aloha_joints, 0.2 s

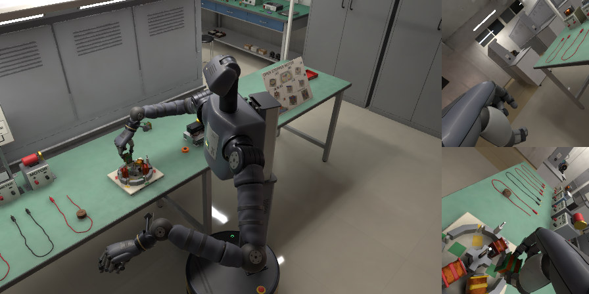R joints -14 59 13 117 66 -65 -8, 436 -386 890, 0 -1 -100, 91 40 -1, 14, tips 15 25 124, 15 64 125, 7 45 62, -10 43 56, -22 41 51. L joints 20 52 -19 115 20 -55 33, 600 328 973, 46 9 -88, -89 9 -45, 23, tips 15 -20 124, 15 -73 125, 6 -43 74, -10 -40 66, -22 -39 59. Torso joints 702. Base. Camera 533 1122 1997, -30 -75 -59, -93 37 1
[0.344, 0.905, -0.332, 2.005, 0.358, -0.962, 0.570, 0.24, 0.015, -0.020, 0.124, 0.015, -0.073, 0.125, 0.006, -0.043, 0.074, -0.010, -0.040, 0.066, -0.022, -0.039, 0.059, -0.241, 1.024, 0.235, 2.042, 1.148, -1.134, -0.140, 0.15, 0.015, 0.025, 0.124, 0.015, 0.064, 0.125, 0.007, 0.045, 0.062, -0.010, 0.043, 0.056, -0.022, 0.041, 0.051, 0.702, 0.000, 0.000, 0.000]

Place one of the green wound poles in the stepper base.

[0.343, 0.905, -0.331, 2.006, 0.358, -0.962, 0.570, 0.24, 0.014, -0.020, 0.124, 0.015, -0.073, 0.125, 0.006, -0.043, 0.074, -0.010, -0.040, 0.066, -0.021, -0.039, 0.059, -0.254, 1.010, 0.233, 2.037, 1.138, -1.114, -0.153, 0.00, 0.020, 0.066, 0.106, 0.023, 0.026, 0.105, 0.007, 0.045, 0.062, -0.010, 0.044, 0.055, -0.021, 0.041, 0.051, 0.702, 0.000, 0.000, 0.000]
